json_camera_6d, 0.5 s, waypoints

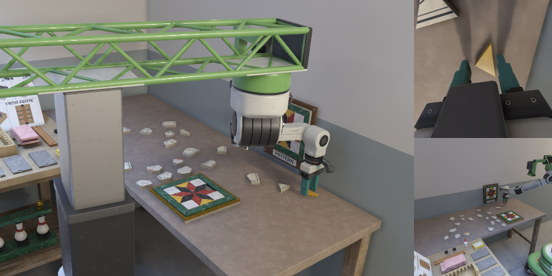R 399 203 1785, -5 92 40, 74 -23 63, 47. Base. Camera 897, 5 -92 -40
{"arm": {"position": [0.399, 0.203, 1.785], "rotation": [-0.670, -0.324, 0.668, 0.741, -0.232, 0.630], "gripper": 0.047}, "base": [0.000, 0.000, 0.000]}

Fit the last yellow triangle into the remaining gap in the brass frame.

{"arm": {"position": [0.400, 0.204, 1.787], "rotation": [-0.670, -0.324, 0.668, 0.741, -0.232, 0.631], "gripper": 0.000}, "base": [0.000, 0.000, 0.000]}
